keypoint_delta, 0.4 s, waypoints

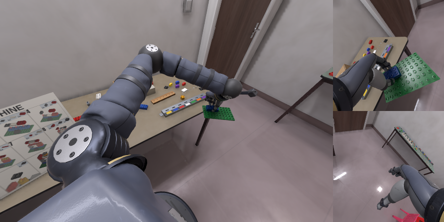R 557 244 -167, 0 100 0, 72 0 69, 96, tips 15 -12 123, 21 106 124, 4 106 125, -13 107 122, -28 104 102. L 260 431 450, 0 100 1, -8 1 -100, 26, tips 15 -26 124, 23 -66 125, 6 -67 125, -10 -43 56, -22 -42 51. Base. Head 46 46. Camera 550, 0 72 70, 100 0 0

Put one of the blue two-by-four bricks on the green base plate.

R501500501500501499500501499 L501500501501501514498501483t503469489i498516495m499516494r500500500l500501500 B415500499
